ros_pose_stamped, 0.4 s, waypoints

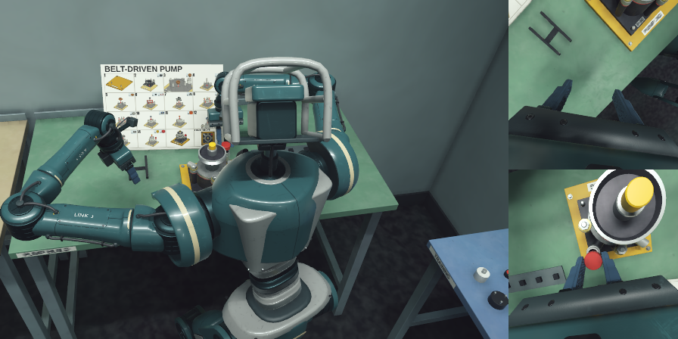R 442 -136 117, -24 9 -97, 34 94 0, 31. L 418 208 162, 5 -25 -97, -98 -18 0, 75. Base. Camera -550 465 1082, 59 -44 -68, -54 -84 7
right_pose: {position: {x: 0.4416, y: -0.1364, z: 0.1175}, orientation: {x: -0.170, y: -0.977, z: -0.023, w: 0.127}}
right_gripper: {position: 0.0310}
left_pose: {position: {x: 0.4176, y: 0.2083, z: 0.1624}, orientation: {x: 0.760, y: -0.637, z: 0.100, w: 0.081}}
left_gripper: {position: 0.0750}
base: {forward: 0.0000, left: 0.0000, turn_left: 0.000}

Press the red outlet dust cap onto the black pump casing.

right_pose: {position: {x: 0.4405, y: -0.1357, z: 0.1151}, orientation: {x: -0.170, y: -0.977, z: -0.023, w: 0.127}}
right_gripper: {position: 0.0206}
left_pose: {position: {x: 0.4175, y: 0.2083, z: 0.1623}, orientation: {x: 0.760, y: -0.637, z: 0.100, w: 0.082}}
